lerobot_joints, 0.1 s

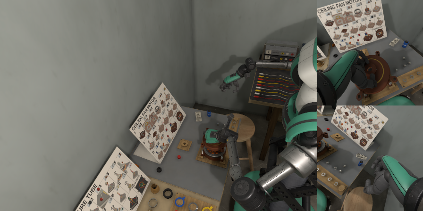R joints -20 54 13 121 59 -59 10, 398 -321 187, -3 17 -99, 98 17 0, 24, tips 16 20 107, 16 74 108, 6 44 74, -10 40 66, -22 39 60. L joints 54 46 -87 116 25 -52 92, 406 12 136, -8 -41 -91, -100 5 7, 23, tips 18 -20 107, 17 -73 108, 7 -45 62, -10 -42 56, -22 -41 51. Torso joints 357. Base. Camera 238 836 1235, 37 -62 -70, -91 -39 -13
{"right_j1.pos": -20.1, "right_j2.pos": 54.3, "right_j3.pos": 13.4, "right_j4.pos": 120.8, "right_j5.pos": 59.5, "right_j6.pos": -59.1, "right_j7.pos": 10.0, "right_grip.pos": 25, "right_thumb_x.pos": 16.3, "right_thumb_y.pos": 19.6, "right_thumb_z.pos": 106.7, "right_index_x.pos": 16.3, "right_index_y.pos": 73.7, "right_index_z.pos": 108.1, "right_middle_x.pos": 6.5, "right_middle_y.pos": 43.6, "right_middle_z.pos": 73.8, "right_ring_x.pos": -9.9, "right_ring_y.pos": 39.9, "right_ring_z.pos": 65.8, "right_little_x.pos": -21.5, "right_little_y.pos": 39.2, "right_little_z.pos": 59.6, "left_j1.pos": 54.3, "left_j2.pos": 45.8, "left_j3.pos": -86.8, "left_j4.pos": 116.2, "left_j5.pos": 25.1, "left_j6.pos": -51.6, "left_j7.pos": 92.0, "left_grip.pos": 24, "left_thumb_x.pos": 17.7, "left_thumb_y.pos": -20.4, "left_thumb_z.pos": 107.0, "left_index_x.pos": 16.5, "left_index_y.pos": -72.6, "left_index_z.pos": 107.9, "left_middle_x.pos": 6.7, "left_middle_y.pos": -45.2, "left_middle_z.pos": 62.5, "left_ring_x.pos": -10.2, "left_ring_y.pos": -42.5, "left_ring_z.pos": 56.0, "left_little_x.pos": -21.8, "left_little_y.pos": -41.4, "left_little_z.pos": 51.0, "t1.pos": 357.3, "forward.pos": 0.0, "left.pos": 0.0, "turn_left.pos": 0.0}

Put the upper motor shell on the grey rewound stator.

{"right_j1.pos": -20.2, "right_j2.pos": 54.2, "right_j3.pos": 13.5, "right_j4.pos": 120.9, "right_j5.pos": 59.5, "right_j6.pos": -59.0, "right_j7.pos": 10.0, "right_grip.pos": 25, "right_thumb_x.pos": 16.2, "right_thumb_y.pos": 19.5, "right_thumb_z.pos": 106.8, "right_index_x.pos": 16.5, "right_index_y.pos": 73.8, "right_index_z.pos": 108.3, "right_middle_x.pos": 6.5, "right_middle_y.pos": 43.7, "right_middle_z.pos": 73.6, "right_ring_x.pos": -10.0, "right_ring_y.pos": 39.8, "right_ring_z.pos": 65.7, "right_little_x.pos": -20.8, "right_little_y.pos": 39.3, "right_little_z.pos": 59.1, "left_j1.pos": 53.8, "left_j2.pos": 45.6, "left_j3.pos": -86.8, "left_j4.pos": 115.6, "left_j5.pos": 24.5, "left_j6.pos": -51.2, "left_j7.pos": 92.0, "left_grip.pos": 9, "left_thumb_x.pos": 18.4, "left_thumb_y.pos": -33.2, "left_thumb_z.pos": 102.2, "left_index_x.pos": 18.1, "left_index_y.pos": -59.8, "left_index_z.pos": 102.6, "left_middle_x.pos": 6.7, "left_middle_y.pos": -45.2, "left_middle_z.pos": 62.4, "left_ring_x.pos": -10.6, "left_ring_y.pos": -42.0, "left_ring_z.pos": 56.5, "left_little_x.pos": -21.1, "left_little_y.pos": -40.5, "left_little_z.pos": 51.6, "t1.pos": 357.4, "forward.pos": 0.0, "left.pos": 0.0, "turn_left.pos": 0.0}
